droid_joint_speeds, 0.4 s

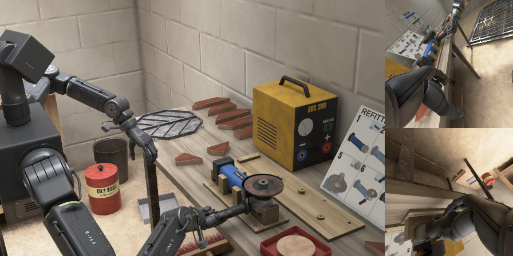R joints 10 59 -32 122 26 -31 -99, 530 -222 43, 100 1 0, 0 69 -73, 33, tips 13 16 104, 20 62 105, 6 62 105, -8 34 55, -18 33 50. L joints 110 68 -124 122 96 -36 -12, 437 192 65, 0 0 -100, -50 87 0, 62, tips 13 -2 104, 17 -76 105, 3 -77 105, -10 -77 102, -23 -76 91. Torso joints 699. Base. Camera -50 -1251 856, 39 82 -41, 89 -45 -5

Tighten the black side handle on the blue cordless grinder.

[0.16, -0.07, -0.17, 0.07, -0.22, -0.46, -0.22, 0.60, 0.000, 0.000, 0.000, 0.000, 0.000, 0.000, 0.000, 0.000, 0.000, 0.000, 0.000, 0.000, 0.000, 0.000, 0.000, 0.00, 0.00, 0.00, 0.01, -0.01, 0.00, 0.01, 0.23, 0.000, 0.000, 0.000, 0.000, 0.000, 0.000, 0.000, 0.000, 0.000, 0.000, 0.000, 0.000, 0.000, 0.000, 0.000, 0.000, 0.000, 0.000, 0.000]
